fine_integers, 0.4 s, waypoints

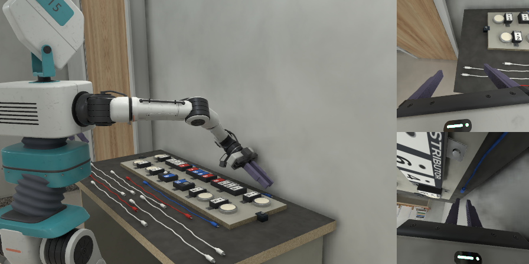R 409 -708 53, -31 -76 -57, 93 -37 0, 20. L 541 258 143, 53 -23 -82, -39 -92 0, 128. Base. Camera -961 -937 554, 92 34 -21, 34 -94 -3
40862,-70789,5280,19874,13435,-10405,2036,54110,25786,14345,28261,-5769,8877,12800,0,0,0

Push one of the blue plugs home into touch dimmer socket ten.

40515,-70668,1837,19938,13499,-10318,2036,54099,25790,14304,28261,-5768,8876,12800,-2,1,0
